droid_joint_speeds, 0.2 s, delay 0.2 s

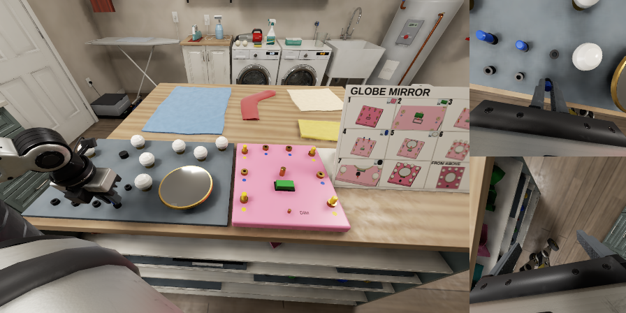R joints 124 110 -119 137 -103 95 -122, 273 -402 1016, 15 -8 -98, -50 -87 0, 110. L joints 85 127 -106 137 71 -66 39, 196 453 947, 16 8 -98, 43 -91 0, 12. Torso joints 472. Base. Head 28 43. Camera 114 39 1351, 65 34 -68, 47 -88 0

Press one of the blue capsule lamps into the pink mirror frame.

[0.00, 0.02, 0.01, 0.01, 0.00, 0.01, -0.01, 0.00, 0.06, -0.63, 0.42, 0.10, 0.22, -0.39, 0.43, 1.00, 0.000, 0.000, 0.000, 0.00, 0.00, 0.00]
